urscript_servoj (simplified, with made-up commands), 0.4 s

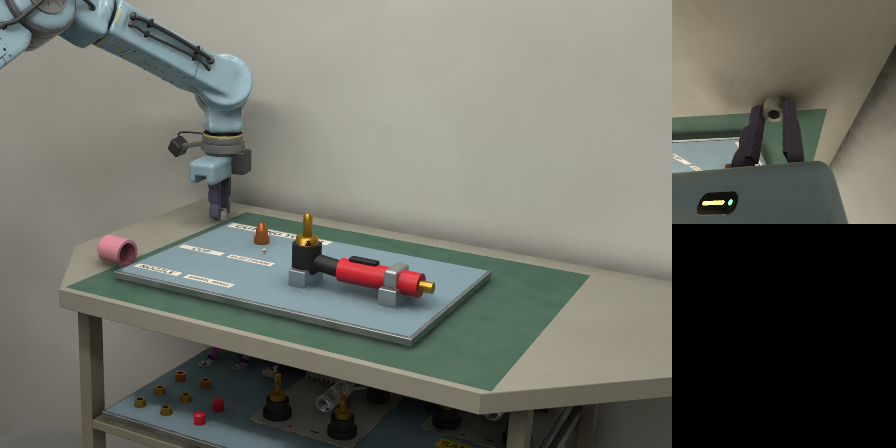R joints -3 57 -30 68 9 73 33, 695 -128 19, 0 0 -100, 99 14 0, 21. Torso joints 493. Camera -591 -971 443, 86 43 -28, 45 -89 4
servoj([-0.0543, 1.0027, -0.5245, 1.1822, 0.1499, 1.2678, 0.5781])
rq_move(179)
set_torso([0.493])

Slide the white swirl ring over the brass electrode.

servoj([-0.0188, 0.9213, -0.5293, 1.2570, 0.1221, 1.2715, 0.5111])
rq_move(255)
